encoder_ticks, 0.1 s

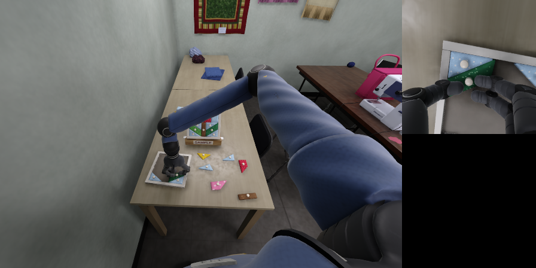R joints 88 22 -115 108 -66 -10 102, 638 -34 20, 0 0 -100, 31 95 0, 15, tips 0 -21 158, 15 19 160, -15 15 159. Torso joints 764. Base. Head -17 43. Camera 136 -29 809, 69 -21 -69, -30 -96 0
3046,2303,739,3276,1296,1935,3210,15,0,-21,158,15,19,160,-15,15,159,764,0,0,2048,1852,2541

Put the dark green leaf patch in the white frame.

3047,2303,740,3277,1295,1935,3210,16,0,-21,159,15,22,160,-15,17,159,764,0,0,2048,1852,2541
